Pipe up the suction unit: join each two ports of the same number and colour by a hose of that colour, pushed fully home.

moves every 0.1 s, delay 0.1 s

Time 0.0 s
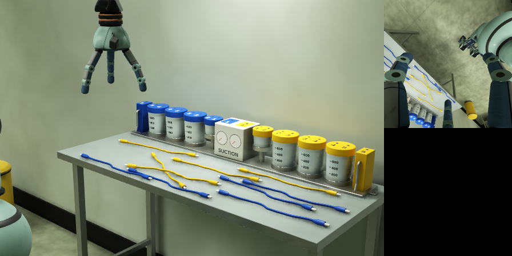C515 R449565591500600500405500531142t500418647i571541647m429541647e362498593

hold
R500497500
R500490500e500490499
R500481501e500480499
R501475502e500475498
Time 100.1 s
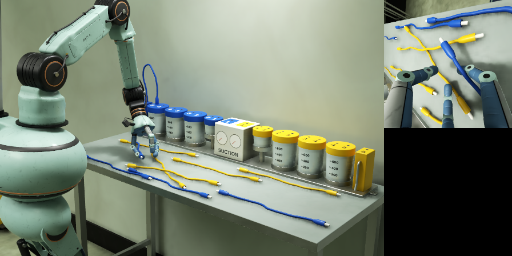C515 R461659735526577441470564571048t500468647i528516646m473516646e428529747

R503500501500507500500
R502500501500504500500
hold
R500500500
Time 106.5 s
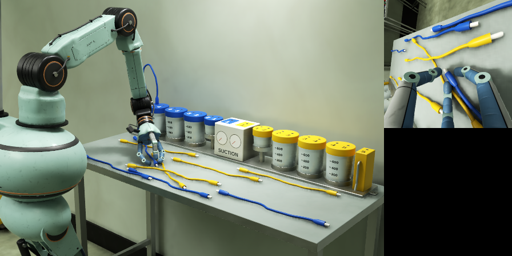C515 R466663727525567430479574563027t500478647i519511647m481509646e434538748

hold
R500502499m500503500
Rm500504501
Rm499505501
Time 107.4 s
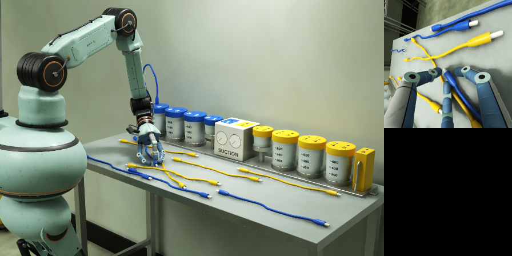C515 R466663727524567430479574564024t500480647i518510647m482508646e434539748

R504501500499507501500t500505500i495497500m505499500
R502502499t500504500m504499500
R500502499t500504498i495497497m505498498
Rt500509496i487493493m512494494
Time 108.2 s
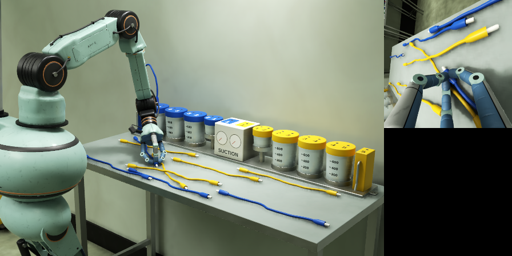C515 R467663727518567428484574565002t500496642i511502645m489501645e436540747

R514489490500494500500t500502499i485495492m516497492
R522493485500491500500t500499500i488497494m512499494
R526497483500489500500t500498501i491499496m510500496
R526500482499488500500t500497502i493500497m508501497
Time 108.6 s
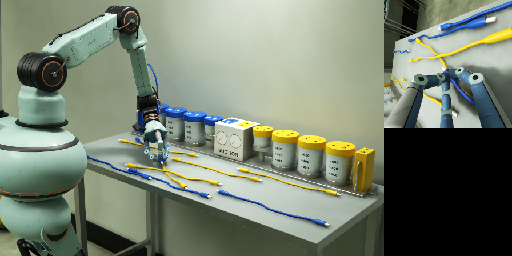C515 R474659722526567431477574563002t500495642i511502645m489501645e439536743

R527500482499488499500t500497502m507501498
R527500482500488499500i494501498
R527500482500489500500t500494503i500504501m500504501
R527500482499489500500i500504502m500505501
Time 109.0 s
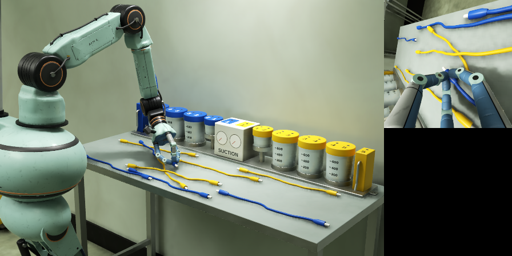C515 R486659714538566436467575558005t500492644i511503646m489503646e444535737

R521501486500491499500t500496502
R510501493500495499500i501501501m499502501
hold
Rm500499500
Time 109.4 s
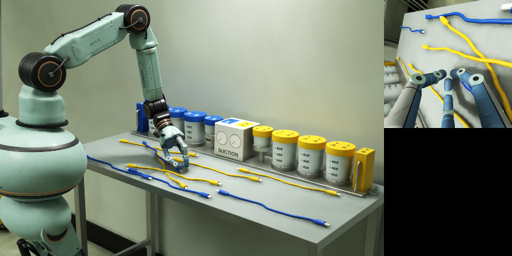C515 R494660709545566439461575553010t500488646i511507647m489507647e447535733

R500500500t500492500i507504499m493503499
Rt500480500i517510499m483509499
Rt500480500i517509500m483510500
Rt500487500
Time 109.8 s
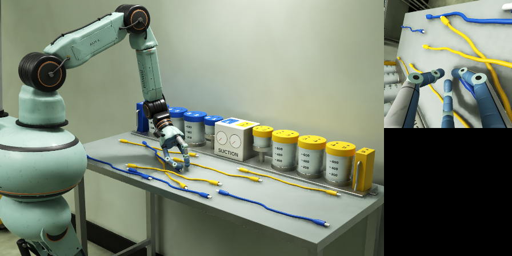C515 R494660709545566439462575553032t500475647i520512646m480512646e447535733

hold
hold
hold
hold
hold
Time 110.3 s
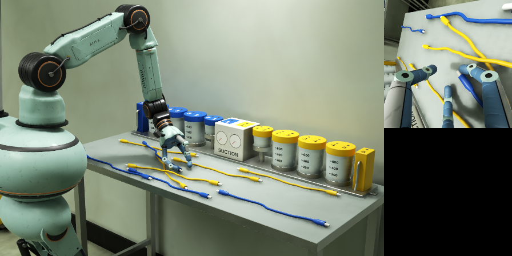C515 R494660709545566439462575553051t500467647i529516647m471517647e447535733

hold
R500499500501500501500
R500496500503500503500
R500492499506500504500
R500489499509500506500
R500487499511500509500
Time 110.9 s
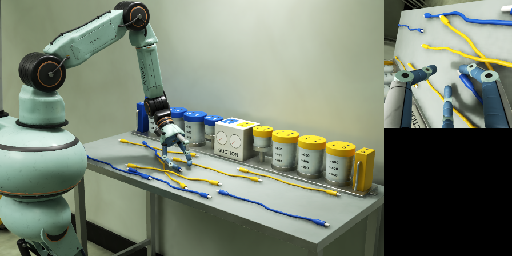C515 R494657709542571444458570558051t500467647i529516647m471517647e446528729

R501487499513500511500
R500489499515500512500
R500491500515501512500
R500493500515501511500
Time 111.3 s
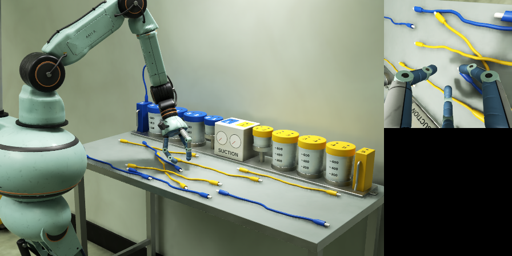C515 R493653709529587461448549570051t500467647i529516647m471517647e445517718

R501494500515500511500
R501494499515500511500
R501494499515500512500
R501495499514500511500
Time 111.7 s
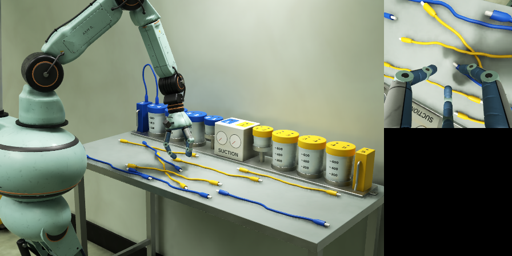C515 R493650710514597481443523579051t500467647i529516647m471517647e446512707

R500496500511500509500
R500498501508499505500
R499499501504499503500
hold
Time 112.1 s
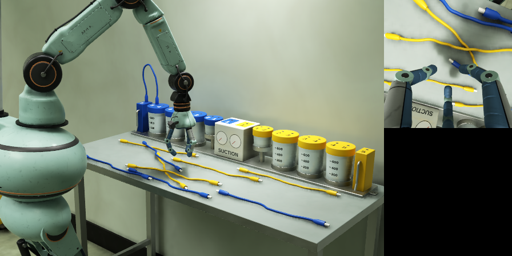C515 R493649710503600496441505581051t500467647i529516647m471517647e447512702

R500500500
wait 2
Ri497499500m503498500
Ri487493500m512493500
Rm512493500
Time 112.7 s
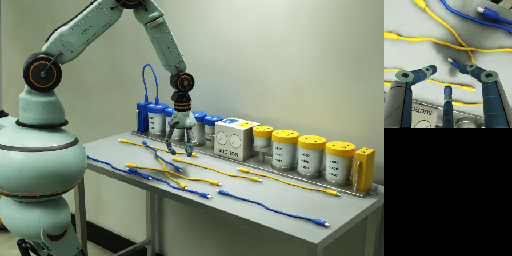C515 R493649710502600496441504580049t500467647i528516647m472516647e447512702

hold
hold
hold
hold
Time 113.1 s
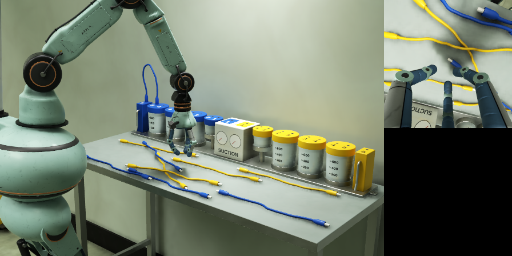C515 R493649710502600496441504580032t500467647i516509647m483510647e447512702

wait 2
R497506502501502500500
R493513504501505500500
R491518506500506500500
R490520508500507500500
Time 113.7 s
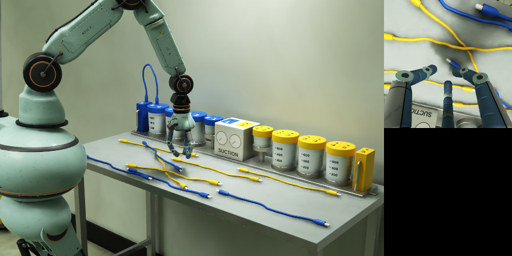C515 R491652711502600497445504583032t500467647i516509647m483510647e449514704

R491522507500506500500
R492523505501505500500
R496518503
R499513501
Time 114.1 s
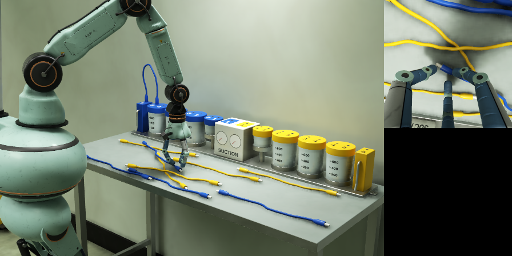C515 R488662714502600497452503587032t500467647i516509647m483510647e453520707

R500507501
R500503501
R499502500500500500500
hold
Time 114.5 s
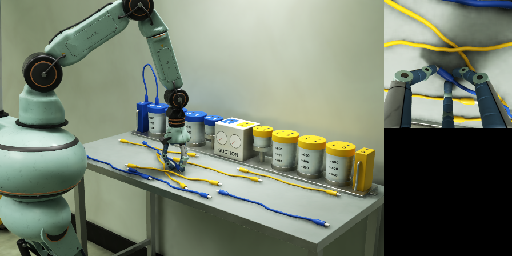C515 R488664714502600497452504588032t500466646i516509647m483510647e453521708

hold
R500502500
Ri496498500m505497500
hold
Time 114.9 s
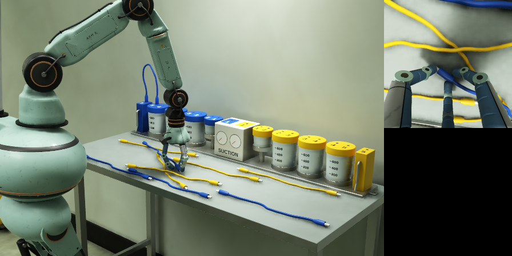C515 R488664714503600497452504588031t500467646i516509647m483510647e453521708

Ri496498500
hold
hold
Ri497498499
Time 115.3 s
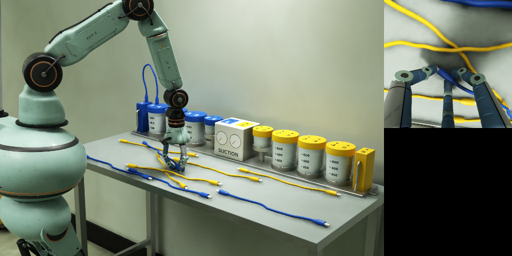C515 R488664714503600497452504588026t500467646i513508647m488507647e453521708

Ri496497498
Ri495497498
Ri495497497
Ri495497497m502499499
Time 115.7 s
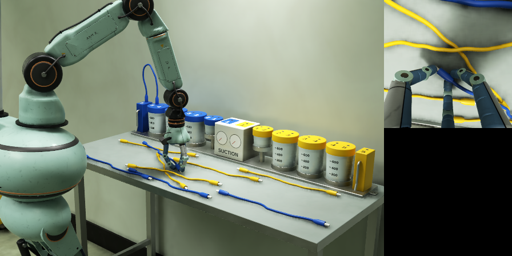C515 R488664714503600497452504588025t500467646i512507647m488507647e453521708

hold
hold
hold
R498501501494500497500
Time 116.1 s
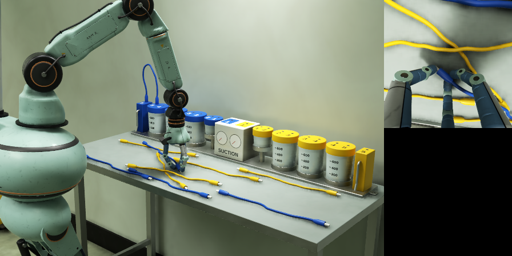C515 R488664714503600497452504587024t500466646i511506646m487507647e453521708

R498500502487500493500
R498499503484500491500i502500501m501500500
R498498503482501490500i504502502m502501500
R499499503479501487500i505503503
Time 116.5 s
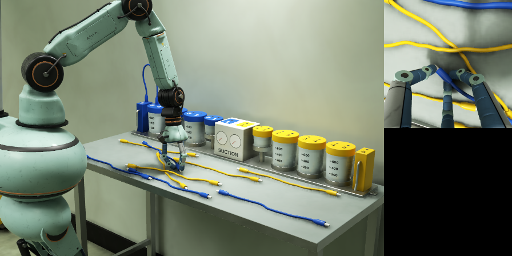C515 R487664714512597478453525585025t500466647i511506646m487507647e449523718

R500500504475500485500i503502502m503501499
R500500505473500484500i499500500m501500500
R499501504479500487500i497499499m500499500
Ri494498497m499499500
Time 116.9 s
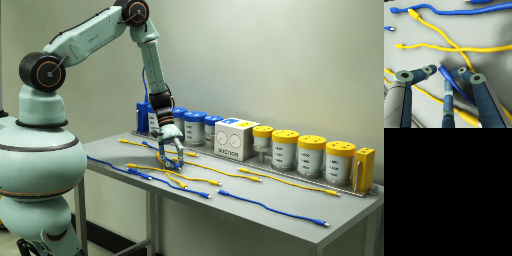C515 R487663715530578446463562569026t500467647i514508648m489508647e445533734

R500500500i497499498
Ri499500499
R500500500499500500500i501500500
hold
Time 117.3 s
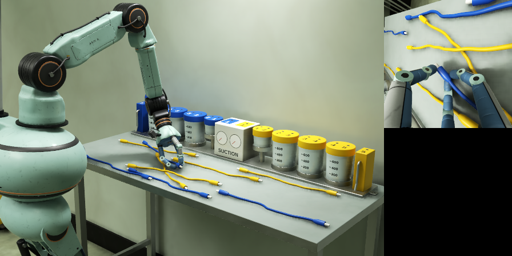C515 R487663715533575442465566566024t500467647i511507646m488507647e445534735

hold
hold
R499500501498507487500t500503500
R498499501496512475500t500512500
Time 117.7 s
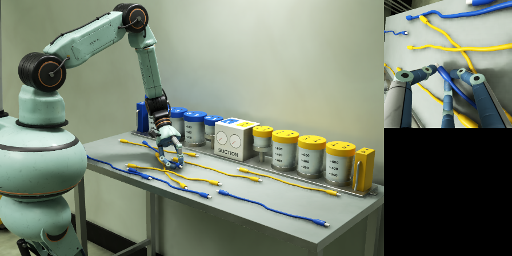C515 R487663715534573441468568566024t500467647i511507646m488507647e444535736

R498498502501509473500t500512500
R499497501507503475500t500512500
R498496499510501476500t500505498i495497497m505497497
R498496499510500478500t500511494i483490490m518489489
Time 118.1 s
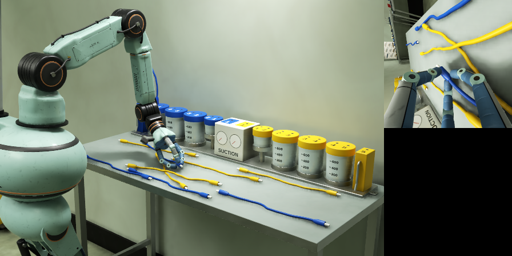C515 R487662716553559439503571571016t500480647i512507646m488507647e441539742

R499497500506500487500t500518489i472484479m528483478
R500499500502500495500t500520488i471484477m530484476
R500500500t500521488i471485477m530484476
hold
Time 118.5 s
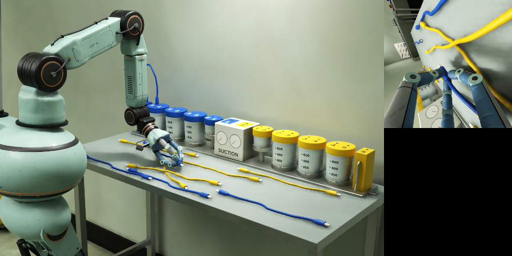C515 R487660716562554443514564576008t500482644i509503644m491504645e440541744

hold
R500499500
R500498499
R500496499
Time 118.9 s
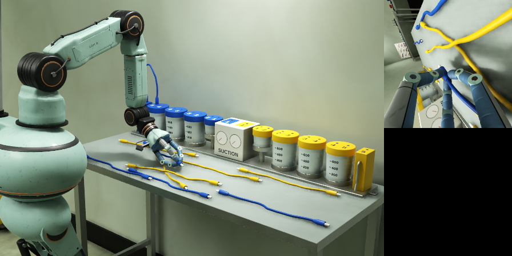C515 R487660716562554443514564576008t500482644i509503645m491504645e440540743

R500493500
R500490500
R500489500
R500488500
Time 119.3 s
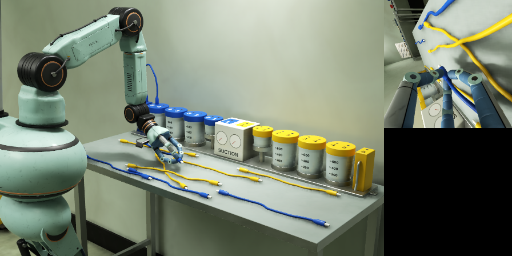C515 R487656716562554443514564576008t500482644i509503645m491504645e439536742

R500492500
hold
hold
Rt500508500i487494491m514493490
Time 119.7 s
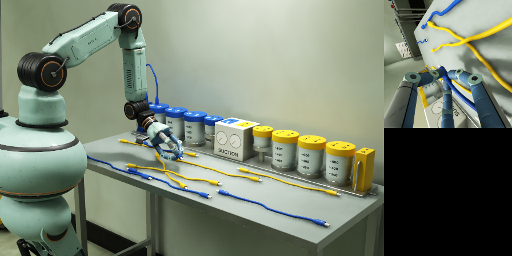C515 R487654716562554443514564576008t500482644i509503645m491504645e439534742

Rt500509502i507504500m493504500
hold
Ri507504499m493504499
Rt500506500i507503499m493502499
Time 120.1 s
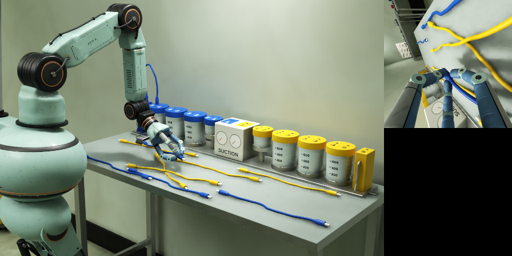C515 R487654716562554443514564576012t500490647i515507644m485508645e439535742

Ri501501501m499500501
Rt500501500i497499502m503499502
Ri494498501m506498501
Ri495499502m505498501
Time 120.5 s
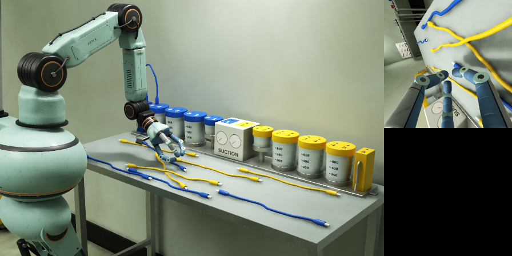C515 R487654716562554443514564576011t500492647i515507646m485508646e439535742

hold
Ri499500501
hold
R500500500501500501500t500491500i502501500m498502500
R501499500503498505500t500479500i513507500m487508500
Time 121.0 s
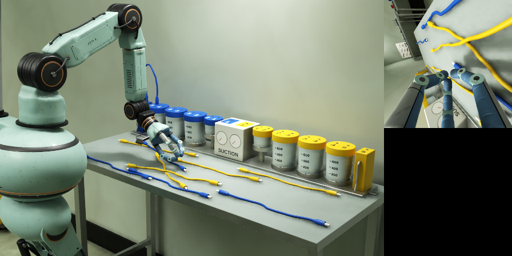C515 R487654716562554443514564576008t500492647i512507647m488507647e439534741

R502497499505495510500t500476500i517510500m483510500
R502495498508494515500
R502495498510493518500
R503495499510492519500
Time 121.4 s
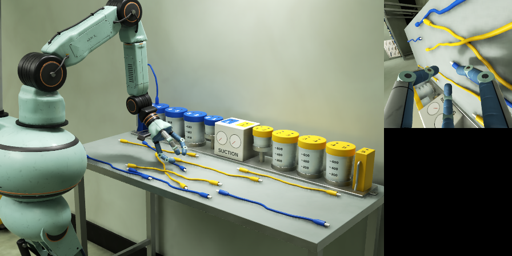C515 R488653716556569453498557582047t500468647i527516647m473516647e440523732

R504495499510492519500
R504495498510492519500
R504495498510492519500
R503495499509493516500
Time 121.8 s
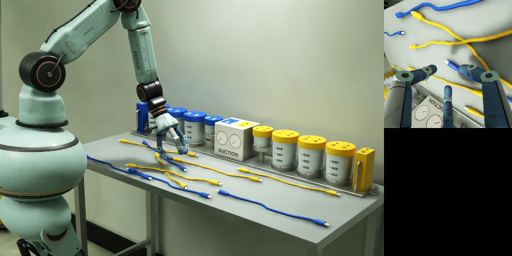C515 R489652715538588471473540587051t500466647i529517647m471517647e441513719

R503496499508494514500
R504497499507494513500
R504497499507494513500
R504497499507495513500
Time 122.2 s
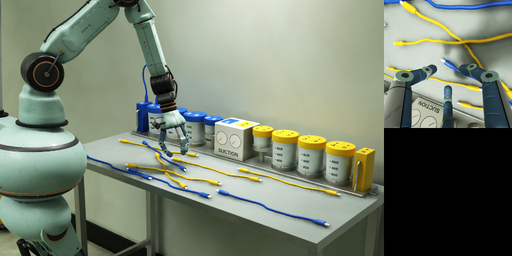C515 R490650715520597485459523588051t500466647i529517647m471517647e443510710

R503497499506495512500
R501498500506495511500
R501499500505496509500
hold
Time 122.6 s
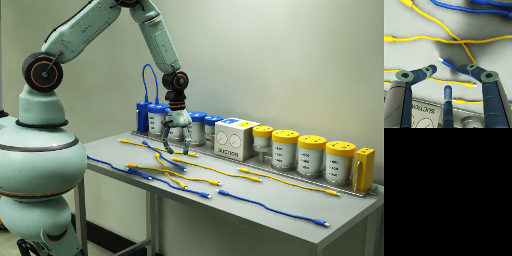C515 R491649715505600495450507586051t500466647i529517647m471517647e446511706

R500500501501499501500
R499500501
hold
hold
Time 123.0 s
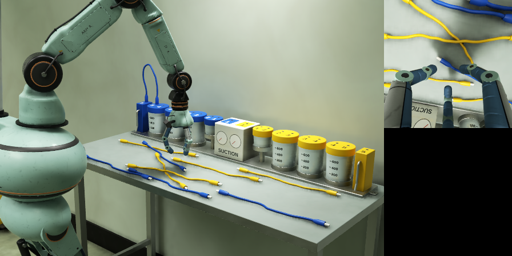C515 R491649716502600497449504586051t500466647i529517647m471517647e446512705

Ri495497500m504497500
Ri487493500m512493500
Rm512493500
hold
hold
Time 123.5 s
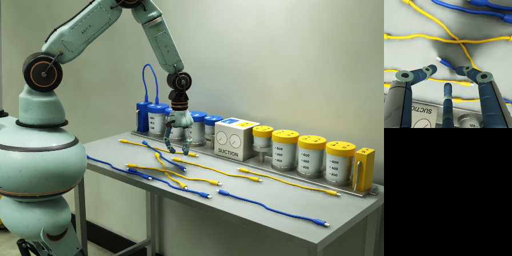C515 R491649716502600497449504586036t500466647i519511647m481511647e446512705

hold
hold
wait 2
R501506499
R501513499
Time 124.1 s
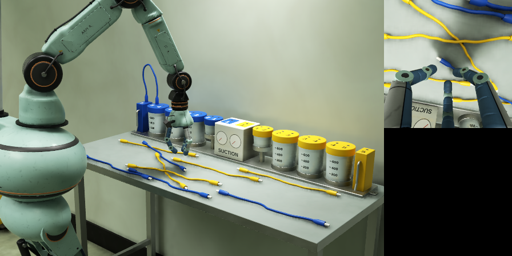C515 R491649716503600497449504586032t500466647i516510647m483509647e447512705

R501519499500500501500
R501521499
R501523499
R501522499
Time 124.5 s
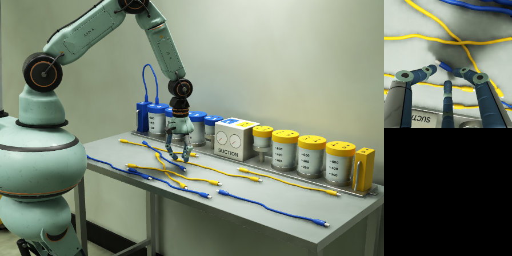C515 R491657715502600497449504586032t500466647i516510647m483509647e452519707

R501517499
R500512500
R500506500
R500504500
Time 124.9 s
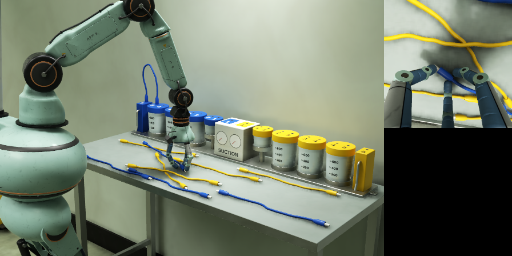C515 R491664715502600496449504586032t500466647i516510647m483509647e454523707

hold
hold
hold
hold
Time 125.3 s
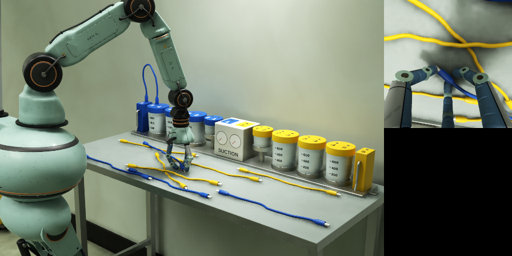C515 R492664715502600496449504586031t500468646i516510647m483509647e454523707

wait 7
Ri495497500m505497500
hold
Rm504498500
hold
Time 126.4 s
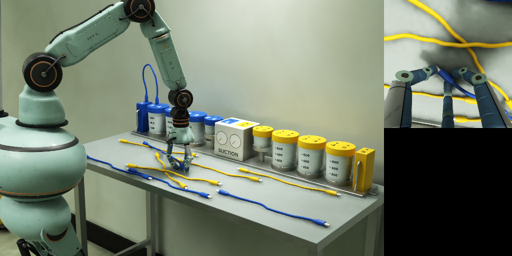C515 R492664715502600496449504586026t500468646i513508647m487507647e454523708

Rm502499499
Ri498498499m503498499
Ri497497498m504498498
Ri496497497m505498498
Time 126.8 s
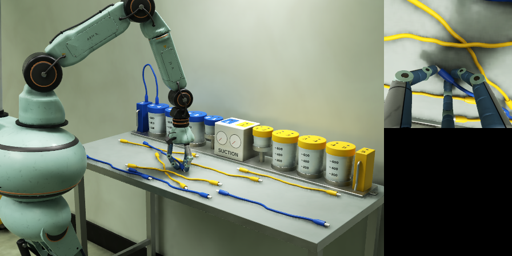C515 R492664715502600496449504586025t500467646i513507647m488507647e454523708

Ri496497497m505498498
Ri495498497m505498498
hold
hold
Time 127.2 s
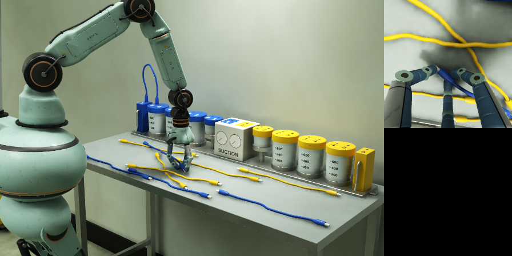C515 R492664715502600496449504586024t500467646i512506646m488506647e454523708

R499501501494500497500
R498500502487500493500
R498499503483500490500i500501501m500501500
R498499503481500489500i500502502
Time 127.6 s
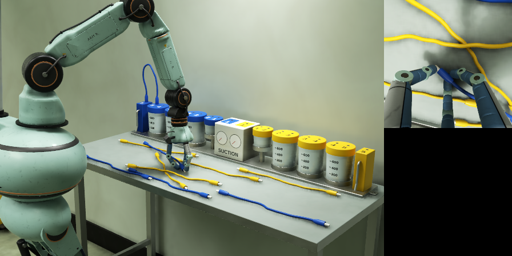C515 R491664715509598483450519584024t500466647i512506646m488506646e452523715

R498499503479499487500i499503502m500503500
R499500504475499484500i498503501
R499501505474500483500i497502500m501502500
R500501504481500487500i497501499m502500500
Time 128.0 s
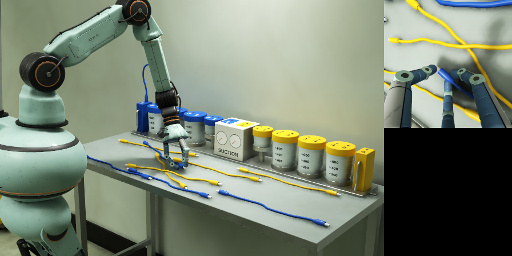C515 R491663715527584452456555571026t500466647i512508648m487508647e447531730

R500501501491500494500i497499498m502499500
Ri499498498m501498500
Ri501497497m500497499
Ri503496498m500497499
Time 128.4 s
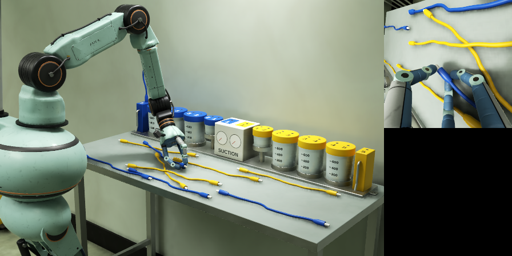C515 R491663716534575442462567564024t500466647i510507646m488508647e446535734

Ri503499500m500498499
R500500500i501501502m500501500
Rm500501500
hold
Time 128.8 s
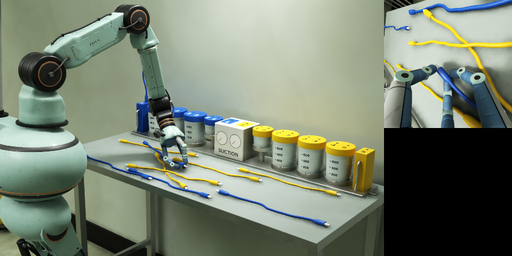C515 R491663716534574442461567564024t500466647i513506646m488506646e446535734

hold
hold
R499500501498503487500t500509500i501501500m499501500
R498499502498506474500t500512500
